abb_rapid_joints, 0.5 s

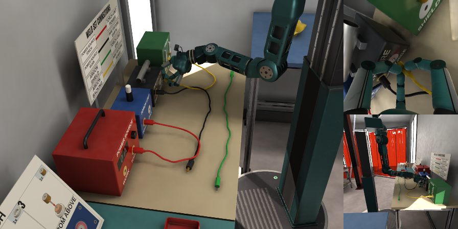R joints 45 -2 94 62 -34 116, 473 -251 56, 58 -15 -80, -77 21 -60, 12, tips 0 -7 132, 16 9 137, -15 9 136. Torso joints 789. Base. Camera 543 1099 943, -5 -78 -62, -99 10 -5
MoveAbsJ [44.7,-1.9,94.3,62.0,-33.5,115.8], vmax, fine, tool0;
g_MoveTo 11.6;
Set_thumb [0.0,-7.2,131.6];
Set_index [15.6,9.0,136.7];
Set_middle [-14.8,8.5,136.1];
Set_torso [789.3];
Set_base [0.0,0.0,0.0];

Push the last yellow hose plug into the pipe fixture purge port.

MoveAbsJ [44.5,-2.2,89.5,81.5,-30.0,96.7], vmax, fine, tool0;
g_MoveTo 0.3;
Set_thumb [0.0,-6.8,131.2];
Set_index [4.5,2.9,128.8];
Set_middle [-5.1,2.7,129.1];
